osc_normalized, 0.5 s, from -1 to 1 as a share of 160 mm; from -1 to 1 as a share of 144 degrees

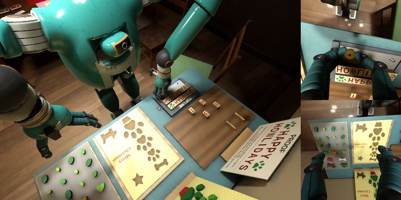R 371 -289 265, 0 0 -100, 0 100 0, 126, tips 0 -75 146, 12 74 147, -12 74 147. L 305 125 34, -1 0 -100, -13 99 0, 17, tips 0 17 145, 12 -18 146, -12 -17 146. Base. Camera 617 -188 664, -43 32 -85, 63 78 -3

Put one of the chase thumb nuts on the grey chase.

[0.000, 0.000, 0.000, 0.000, 0.000, 0.000, -1.00, 0.000, 0.000, 0.000, 0.000, 0.000, 0.000, 0.000, 0.000, 0.000, -0.003, -0.001, 0.029, 0.000, -0.001, 0.085, 0.64, 0.000, 0.071, 0.022, 0.000, -0.058, 0.012, 0.000, -0.054, 0.012, 0.000, 0.000, 0.000]
